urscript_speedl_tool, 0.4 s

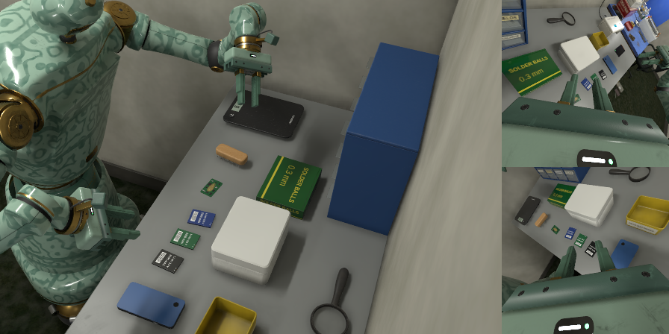R -207 850 671, 65 65 39, 36 19 -91, 37. L 29 802 1024, 3 58 -81, -88 -37 -30, 28. Camera 1067, 3 71 70, 100 -4 0

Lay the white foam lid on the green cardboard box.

speedl(in_tool([0.062, 0.081, 0.138, -0.11, -0.08, 0.72]), a=5) # right
rq_move(255) # right
speedl(in_tool([-0.006, -0.062, 0.184, 0.20, -0.07, -0.42]), a=5) # left
rq_move(255) # left
